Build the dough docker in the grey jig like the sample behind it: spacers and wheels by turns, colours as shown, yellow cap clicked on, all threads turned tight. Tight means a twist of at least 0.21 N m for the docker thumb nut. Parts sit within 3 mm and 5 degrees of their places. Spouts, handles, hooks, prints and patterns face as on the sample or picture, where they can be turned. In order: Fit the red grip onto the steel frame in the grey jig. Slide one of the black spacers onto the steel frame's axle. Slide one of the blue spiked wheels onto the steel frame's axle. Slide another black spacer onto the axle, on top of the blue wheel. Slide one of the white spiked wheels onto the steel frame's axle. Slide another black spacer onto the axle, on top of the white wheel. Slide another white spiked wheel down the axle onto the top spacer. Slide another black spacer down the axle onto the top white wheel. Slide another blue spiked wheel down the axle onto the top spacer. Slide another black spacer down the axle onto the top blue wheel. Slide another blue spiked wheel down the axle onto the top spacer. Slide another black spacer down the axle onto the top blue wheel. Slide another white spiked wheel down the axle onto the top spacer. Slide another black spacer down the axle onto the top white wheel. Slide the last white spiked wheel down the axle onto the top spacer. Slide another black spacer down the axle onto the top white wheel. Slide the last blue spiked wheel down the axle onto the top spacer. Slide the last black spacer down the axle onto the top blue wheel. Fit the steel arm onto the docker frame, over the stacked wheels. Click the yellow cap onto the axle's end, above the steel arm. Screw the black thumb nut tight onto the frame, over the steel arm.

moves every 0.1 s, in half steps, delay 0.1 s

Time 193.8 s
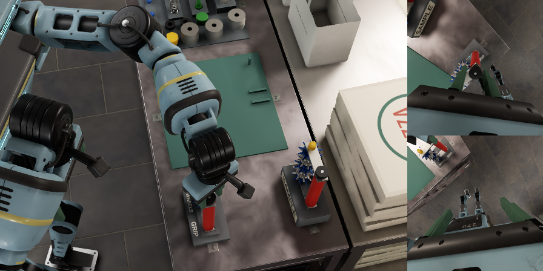C559 R447733366501600501479501402110e420716303 L509790386499600500439500421036e471732454

L500500500502390498500
L500500502502390500500
L500500500500392500500e493484493
L500500500500392498500
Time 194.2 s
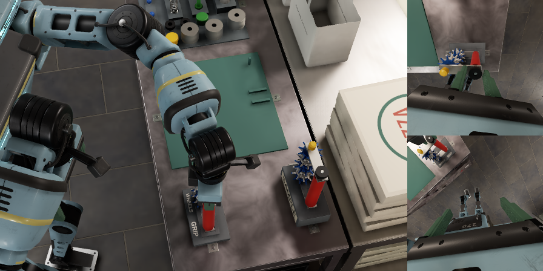C559 R447733366501600501479501402110e420716303 L509790386500600500515500401036e470730453

L500498500502390498500
L500500500502390500500
L500500498500392500500
L500500500500416500500
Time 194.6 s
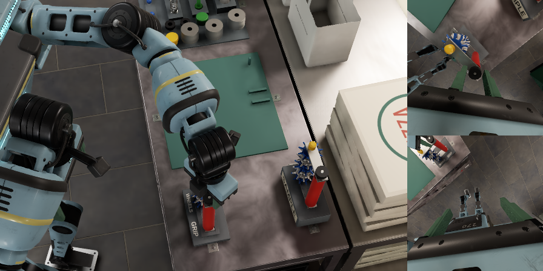C559 R447733366501600501479501402110e420716303 L509790386500600500582500442036e469727451

L500500500500458500500
hold
L500500500
hold
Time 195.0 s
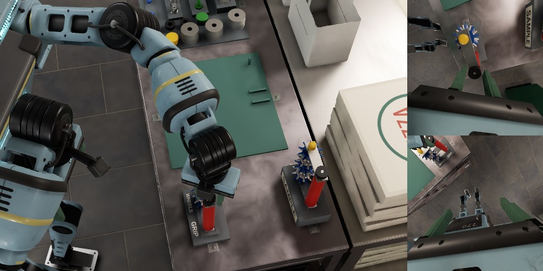C559 R447733366501600501479501402110e420716303 L509790386500600500595500468036e468726451

L500500500500500500464
hold
hold
hold
L500500500500524500500
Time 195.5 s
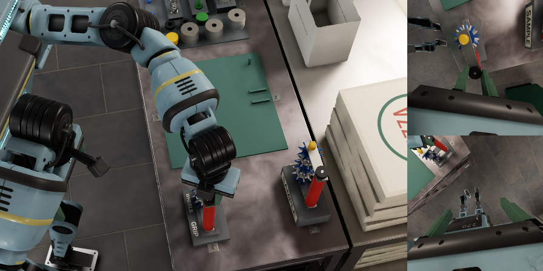C559 R447733366501600501479501402110e420716303 L509790386500600500595500468028e468726451

L500500500500568500500
L500500500500598500500
L500500500500608502500
L500500500500608502500
